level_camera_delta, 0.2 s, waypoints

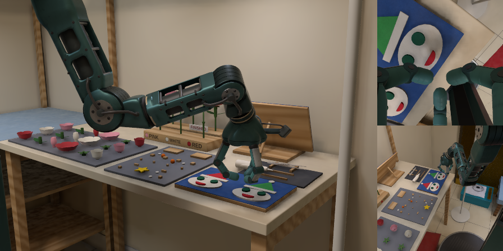R 123 325 882, 0 100 0, -60 0 -80, 20, tips 0 -19 137, 16 9 136, -16 9 136. Base. Camera 387, 0 21 98, 100 2 0

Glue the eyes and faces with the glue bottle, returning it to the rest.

R500498500500500500501t500500500i499500500m500500500 B500500500
